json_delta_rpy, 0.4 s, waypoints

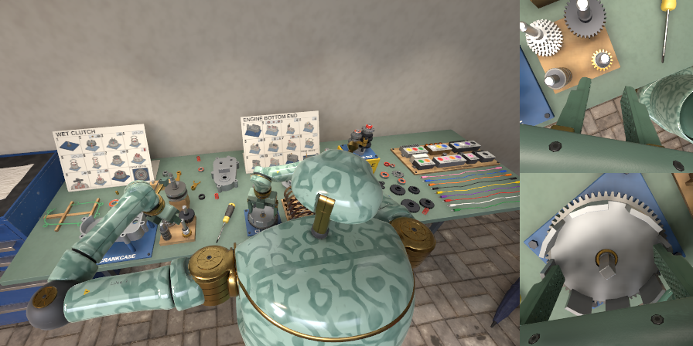R 447 58 61, 1 -2 -100, -40 -92 1, 95. L 384 399 171, 28 -19 -94, -57 -82 0, 33. Base. Camera -191 174 865, 74 -12 -67, -17 -99 -1

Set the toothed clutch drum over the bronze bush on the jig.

{"right": {"rotation": {"roll": 0.4, "pitch": 0.0, "yaw": 0.0}, "grip": 1.00}, "left": {"position": {"x": -0.5, "y": 0.4, "z": -0.4}, "rotation": {"roll": 0.1, "pitch": 0.1, "yaw": -0.2}}, "base": {"forward": 0.0, "left": 0.3, "turn_left": 0.0}}
